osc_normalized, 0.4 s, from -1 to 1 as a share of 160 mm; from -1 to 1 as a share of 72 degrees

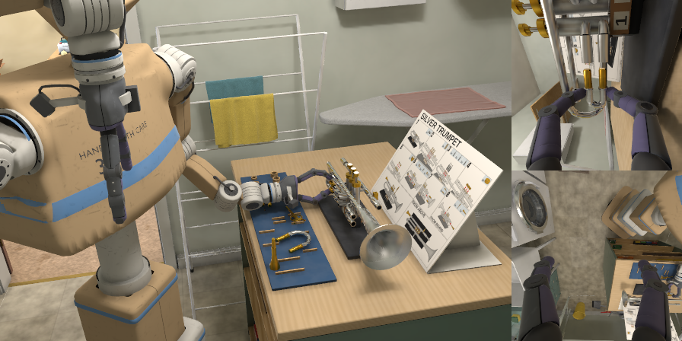R 298 -259 479, 0 0 -100, -57 82 0, 126, tips 0 -74 146, 0 74 147. L 336 550 75, 83 56 2, 1 2 -100, 29, tips 0 22 146, 0 -24 146. Base. Camera 728 -716 784, -40 80 -44, 91 42 -6

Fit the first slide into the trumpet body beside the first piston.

[-0.005, -0.001, 0.001, 0.000, 0.000, 0.000, -1.00, 0.000, 0.000, 0.000, 0.000, 0.000, 0.000, 0.014, -0.002, -0.002, 0.000, 0.000, 0.000, 0.77, 0.000, 0.000, 0.000, 0.000, 0.000, 0.000, 0.000, 0.000, 0.000]
